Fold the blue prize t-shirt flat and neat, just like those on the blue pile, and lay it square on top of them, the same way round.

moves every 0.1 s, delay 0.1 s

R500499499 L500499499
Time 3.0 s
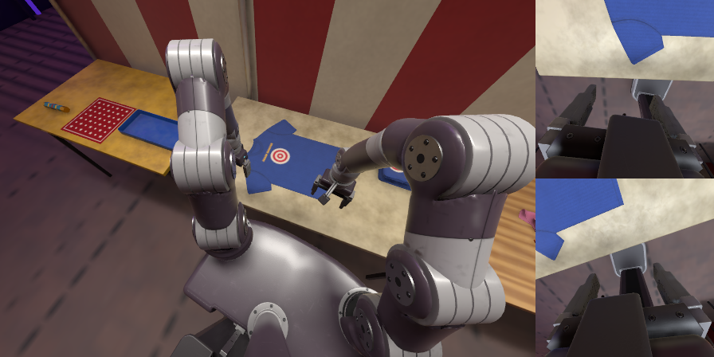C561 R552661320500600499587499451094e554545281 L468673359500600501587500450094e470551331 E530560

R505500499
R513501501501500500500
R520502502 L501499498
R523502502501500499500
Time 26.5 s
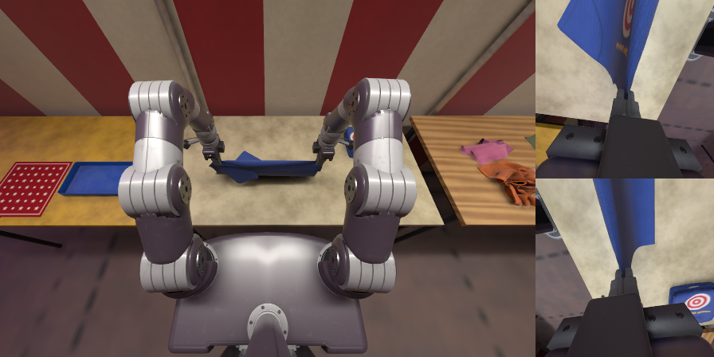C561 R554677368500600500500500600004e551565325 L446676370500600500500500400004e448566325 E500560

R500482493 L500481493
R500479492 L499480492
R501478491 L499479492
R501477489 L500477490
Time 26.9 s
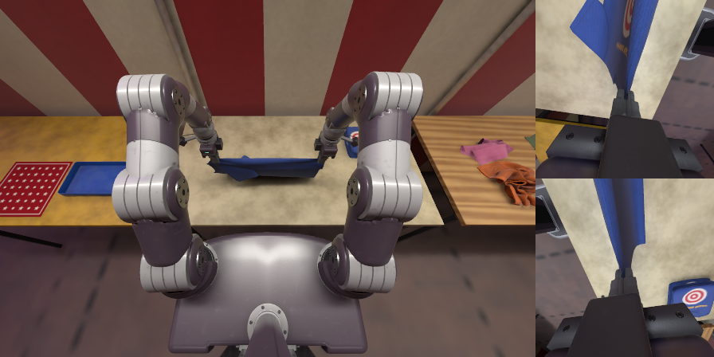C561 R554669366500600500500500600004e551559322 L446669368500600501500501400004e449560322 E500560

R500476488 L500475488
R500475486 L500475486
R500475485 L500475485
R500475484 L500475484
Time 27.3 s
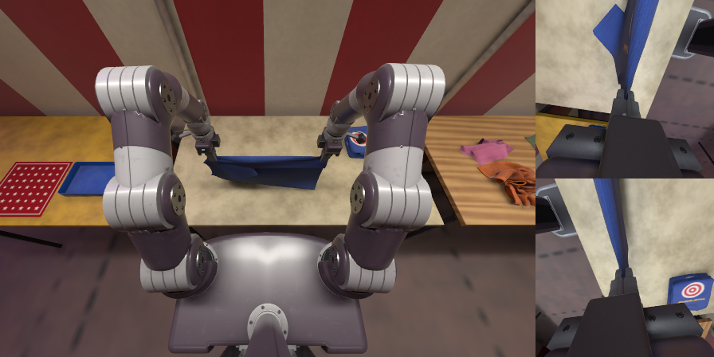C561 R554659361500600501500499600004e551551314 L446659363500600501500501400004e449553315 E500560

R500475483 L500475483499500500500
R500476482 L500476482
R500476481 L500476481
R501477480 L499477480
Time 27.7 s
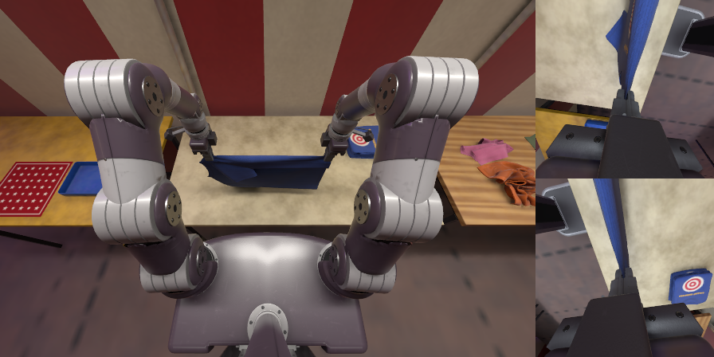C561 R554649354500600500500500600004e550544305 L446649356500600500500500400004e449545306 E500560

R501477478 L499477479
R500478477 L500478477
R500479475 L500478475
R500480474 L500480474
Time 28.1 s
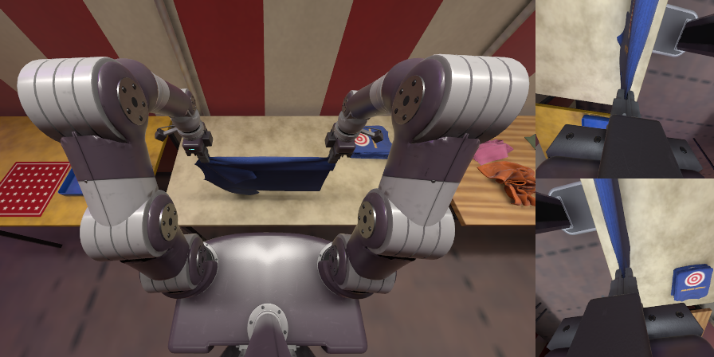C561 R555640346500600501500499600004e550538294 L446639348500600500500500400004e450539295 E500560

R500481473 L500482474
R500485473 L500485473
R500488474 L499487474
R500490474 L499490475
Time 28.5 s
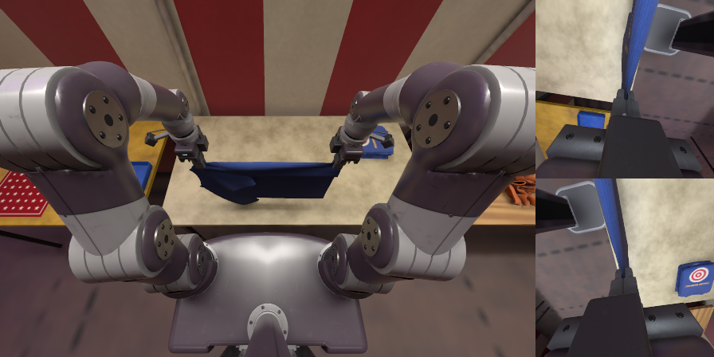C561 R555633335500600501500499600004e549533282 L446633337500600500500500400004e450534283 E500560

R500492475 L500492476
R500494477 L500494476
R500495478 L500495478e502494480
R500496479 L500496480e502494483
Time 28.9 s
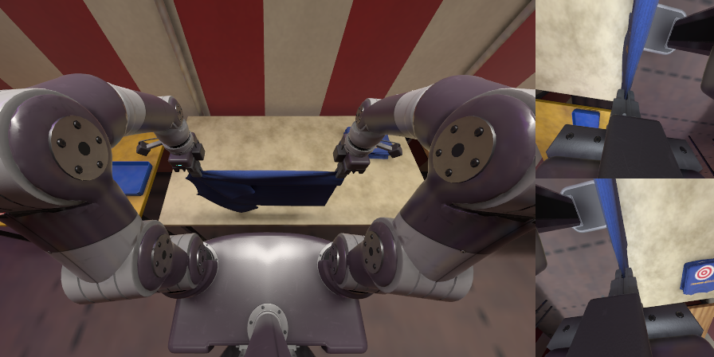C561 R555631327500600500500500600004e548531272 L446630329500600500500500400004e451532273 E500560

R500497481 L500497482
R500498484 L500498483
R500499487 L500498486
R500499492 L500499492
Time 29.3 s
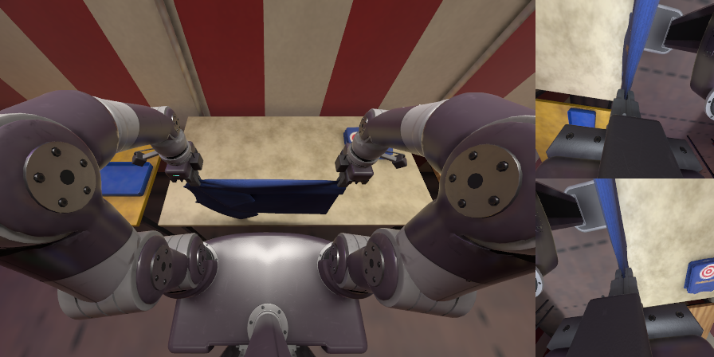C561 R554630318500600500500500600004e547530265 L446630320500600500500500400004e452531266 E500560

hold
hold
hold
hold
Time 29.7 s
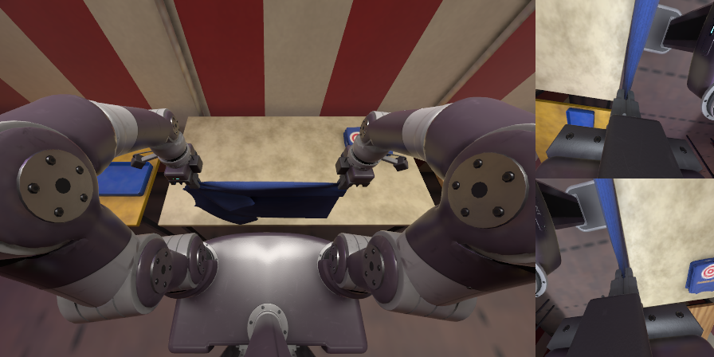C561 R554630317500600500500500600004e547530263 L446630319500600500500500400004e452531264 E500560

hold
L499499500
hold
hold
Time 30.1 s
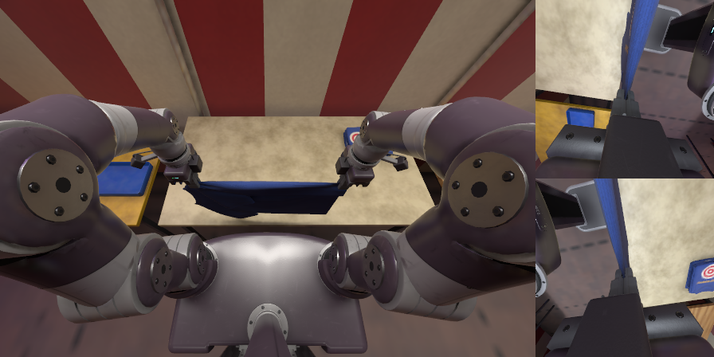C561 R554630317500600500500500600004e547530263 L446630319500600500500500400004e452531264 E500560

hold
hold
hold
hold
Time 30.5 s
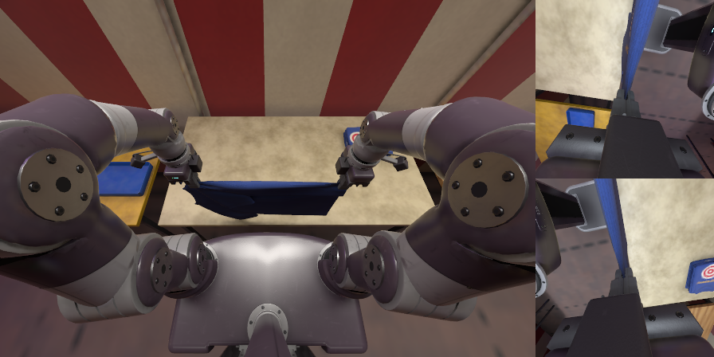C561 R554630317500600500500500600004e547530263 L446630319500600500500500400004e452531264 E500560

R500505501 L500505501
R500511503 L500511503
R500516505 L500516505
R500519507 L500518507
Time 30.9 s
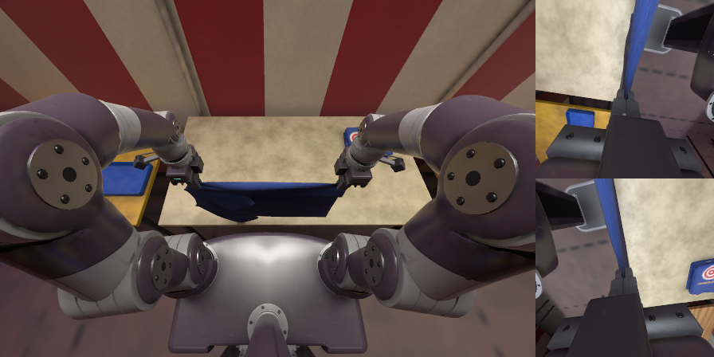C561 R554633318500600500500500600004e547531265 L446633320500600500500500400004e452531267 E500560

R500520509 L500520509
R501520511 L500521511e497504527
R501520514 L500520513e497505529
R500520517 L500519517e497507530
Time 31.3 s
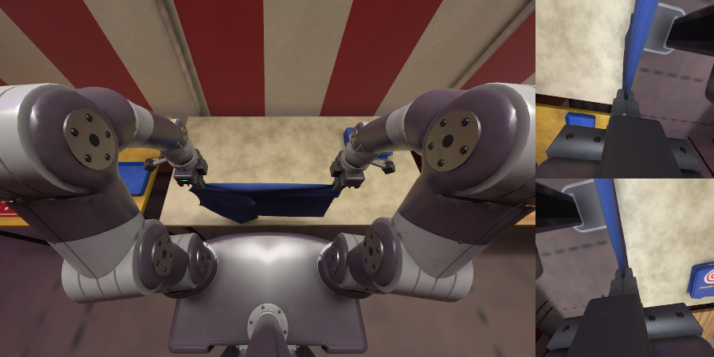C561 R555642322500600500500500600004e548532275 L446642324500600499500499400004e451533276 E500560

R500519521 L500518521e497510531
R500517524 L500518524e498511532
R500517526 L500518526e498513532
R500517527 L500518526e498514531
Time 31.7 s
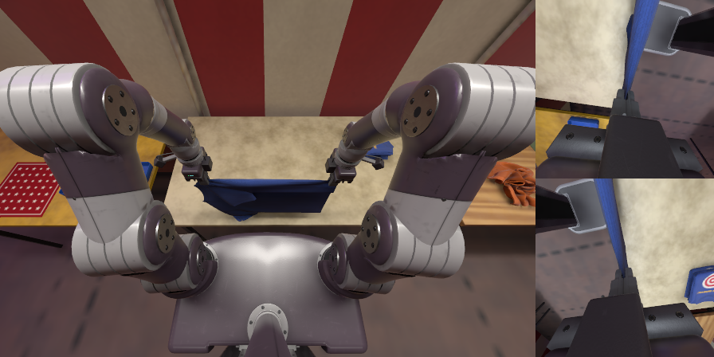C561 R554650331500600499500501600004e550536288 L446650333500600499500499400004e450537290 E500560

R500518526 L499518526
R500518524 L499517524
R500517523 L500517522
R500516522 L500516522
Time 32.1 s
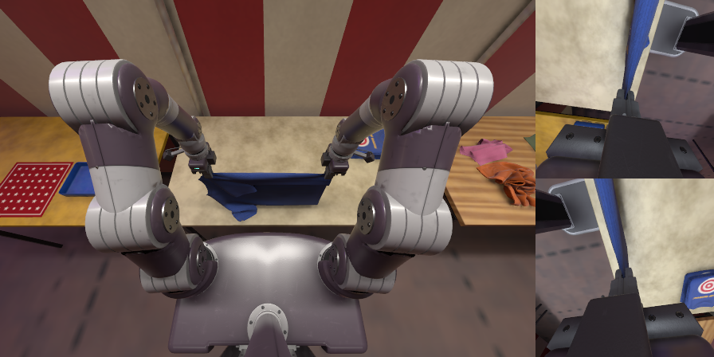C561 R554657341500600499500501600004e551543301 L446657343500600499500499400004e449543302 E500560

R501515521 L500515521
R501514520 L500514520
R500512518 L500513517
R500511516 L500511515
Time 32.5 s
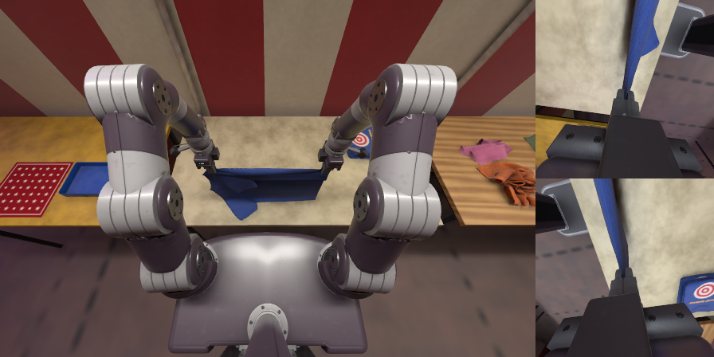C561 R555664350500600499500501600004e551549311 L446664352500600499500499400004e449550312 E500560

R500509513 L500509513
R500507509 L500507510
R500504505 L500504505
hold
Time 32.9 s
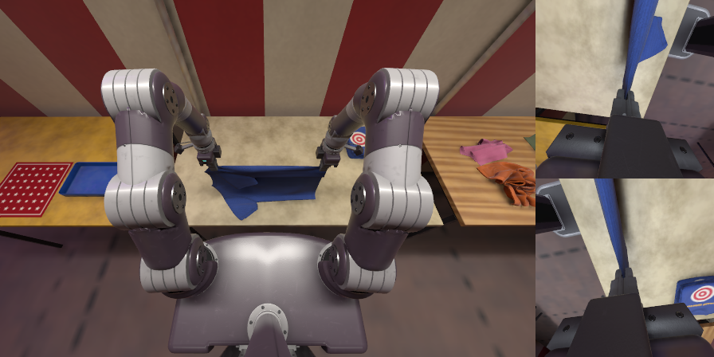C561 R554669356500600500500500600004e551554316 L446668358500600499500499400004e448555317 E500560

hold
hold
hold
hold
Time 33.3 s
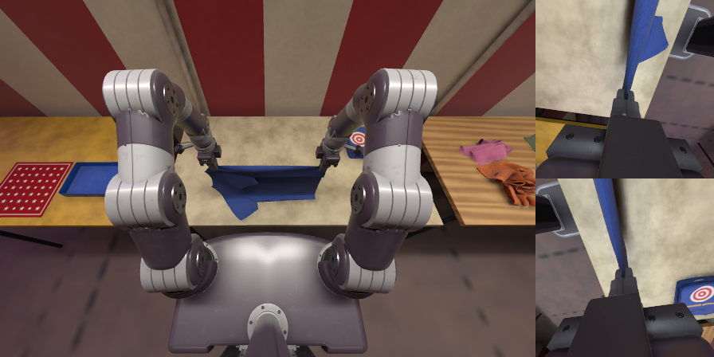C561 R554669356500600500500500600004e551555316 L446669359500600500500500400004e448555317 E500560

hold
hold
hold
hold
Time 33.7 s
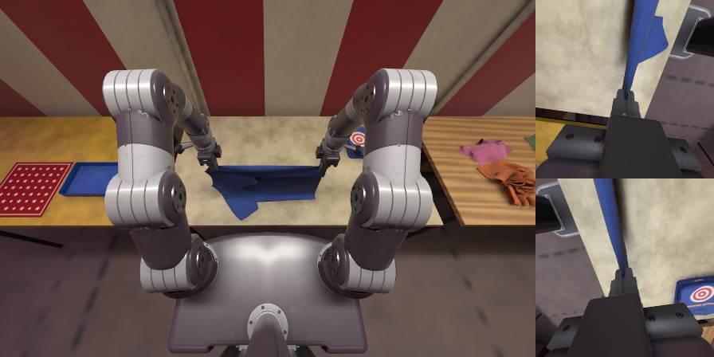C561 R554669356500600500500500600004e551555316 L446669359500600500500500400004e448555317 E500560

hold
hold
hold
hold
hold
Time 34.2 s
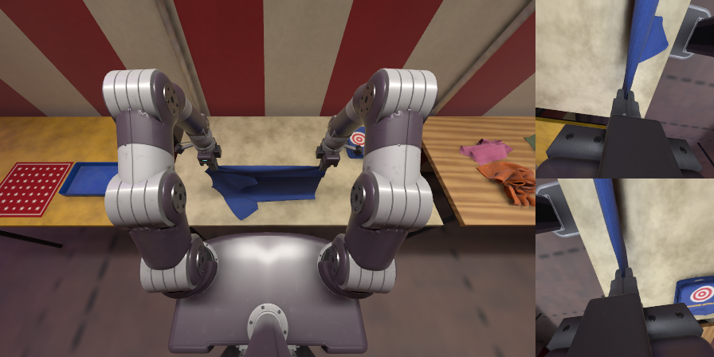C561 R554669356500600500500500600004e551555316 L446669359500600500500500400004e448555317 E500560

hold
hold
hold
hold
hold
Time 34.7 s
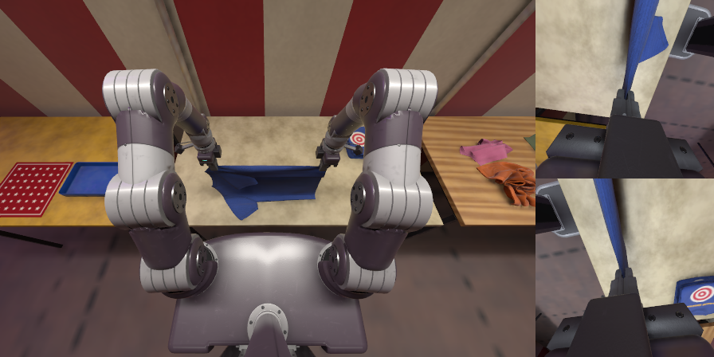C561 R554669356500600500500500600004e551555316 L446669359500600500500500400004e448555317 E500560

hold
B505500500
B517500500
B532500500
B544500500
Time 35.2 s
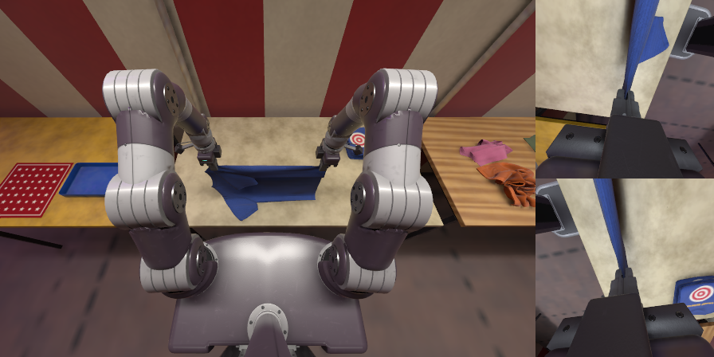C561 R554669358500600501500499600004e551555319 L446668360500600500500500400004e448555320 E500560

B549500500
B547500500
B537500500
B523500500
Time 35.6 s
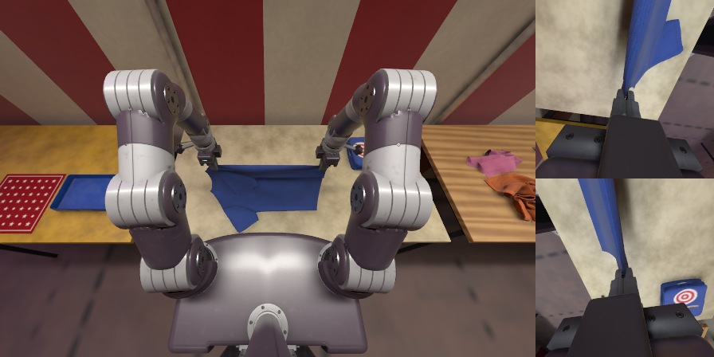C561 R554670356500600499500501600004e551555315 L446669358500600499500499400004e448555316 E500560

hold
hold
hold
hold
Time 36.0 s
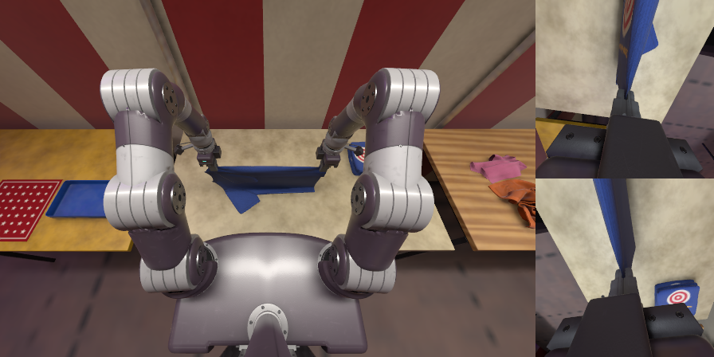C561 R554669355500600500500500600004e551554315 L446668357500600500500500400004e448554316 E500560

hold
hold
hold
hold
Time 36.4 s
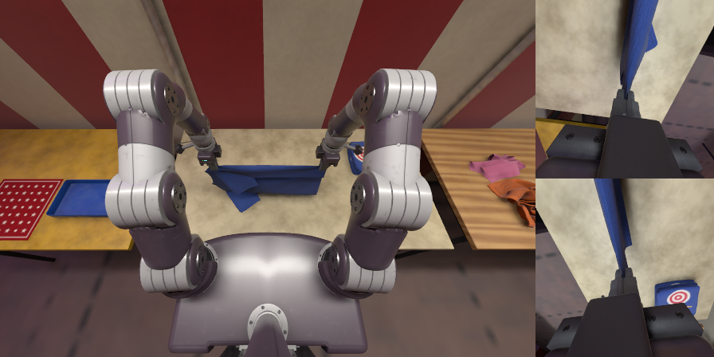C561 R554670357500600500500500600004e551555316 L446669359500600500500500400004e448555317 E500560

hold
hold
hold
R500505504 L500505504
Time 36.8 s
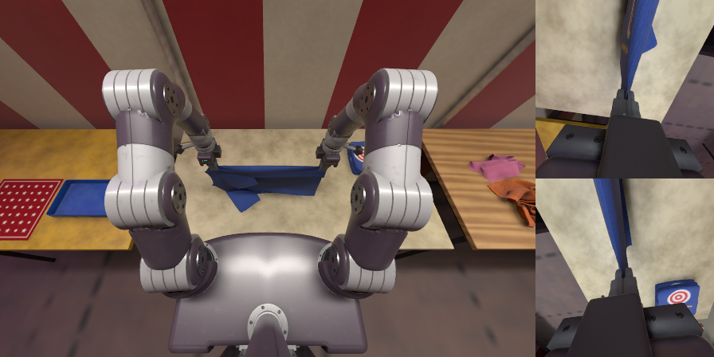C561 R554669357500600500500500600004e551554317 L446668359500600500500500400004e448555318 E500560

R501511507 L500511506
R501516509 L500517509
R500519511 L500519512
R500522514 L500522514
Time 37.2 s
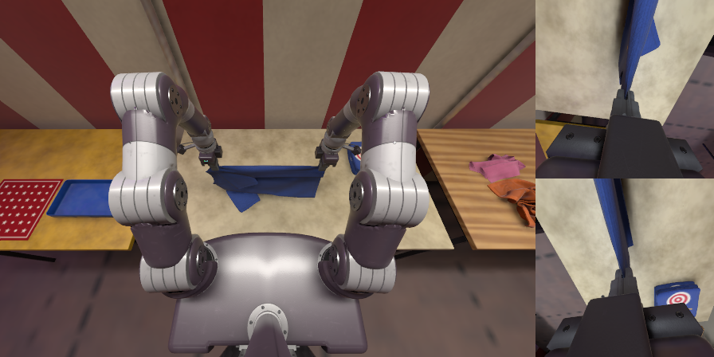C561 R555673359500600500500500600004e552558320 L446673361500600499500499400004e448559321 E500560

R500524516 L500524515
R500525517 L500526516
R500527517 L500527517
R500527517 L500528517
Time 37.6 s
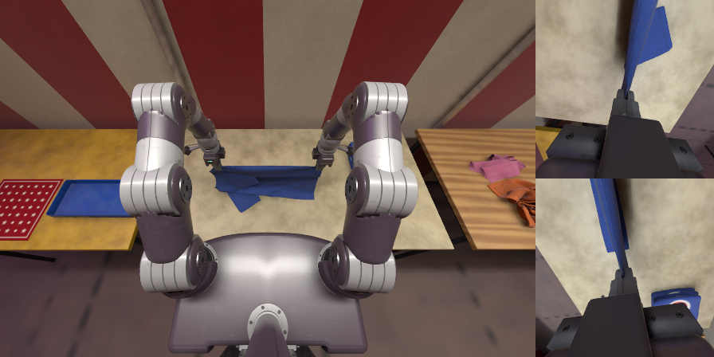C561 R555684366500600499500501600004e552568327 L446683368500600499500499400004e448569328 E500560

R500527517 L500527517
R500526517 L500526517
R500525516 L499525516
R500523515 L499523514
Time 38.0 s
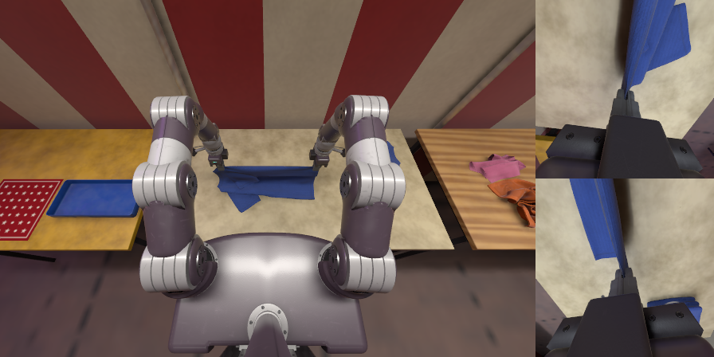C561 R555696373500600499500501600004e552581333 L446695375500600499500499400004e448582334 E500560

R500520513 L499520513
R500516511 L500516511
R500513508 L500513508
R500507503 L500507504
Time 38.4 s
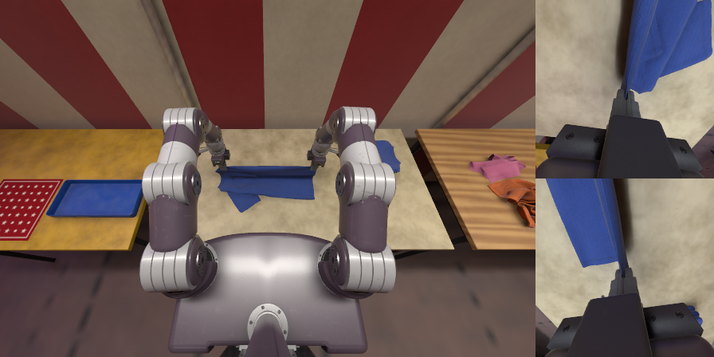C561 R555704378500600499500501600004e552591337 L446703380500600499500499400004e448592337 E500560

R500502500
hold
hold
hold
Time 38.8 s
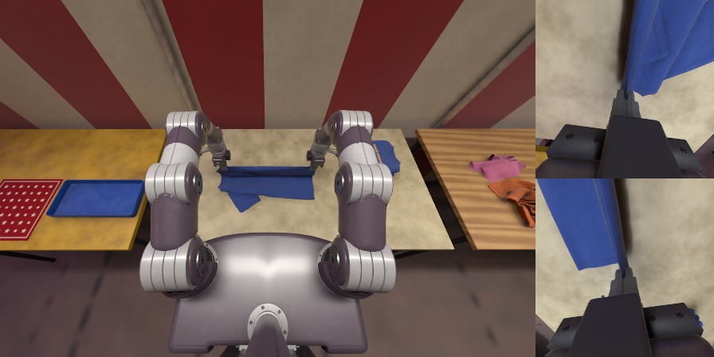C561 R554707380500600500500500600004e552594338 L446706382500600500500500400004e448595338 E500560

hold
R500494498 L500495498
R500490496 L500490496
R500486495 L500486495
R500485494 L500485494
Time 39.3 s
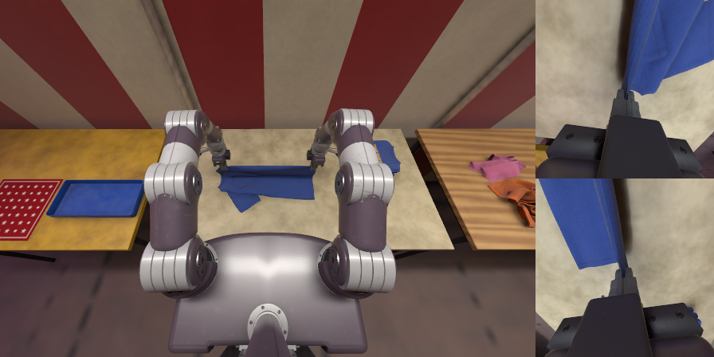C561 R554705380500600500500500600004e552592337 L446705382500600500500500400004e448593337 E500560

R500483493 L500483493
R500482493 L500482492
R500480492 L500480492
R500479491 L499479491
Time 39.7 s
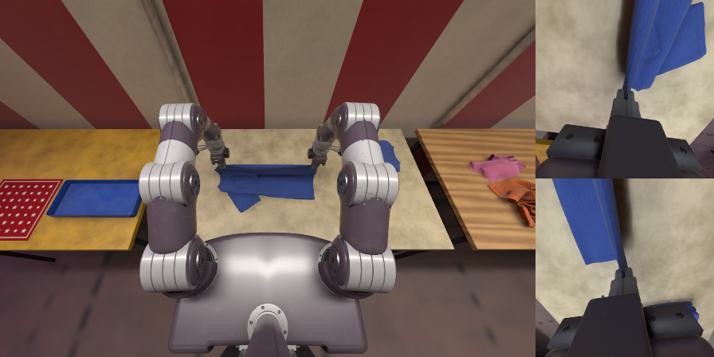C561 R554699378500600500500500600004e552585335 L446698379500600500500500400004e448586336 E500560

R501478490 L499478491
R501478489 L500477490
R500477489 L500477489
R500477489 L500477488
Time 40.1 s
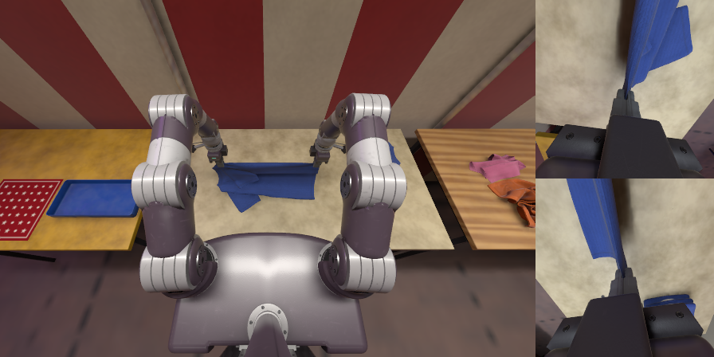C561 R555691375500600500500500600004e552576332 L446690377500600500500500400004e448577332 E500560

R500476488 L500477488
R500477487 L500477488
R500477487 L500477487
R500478487 L500477486
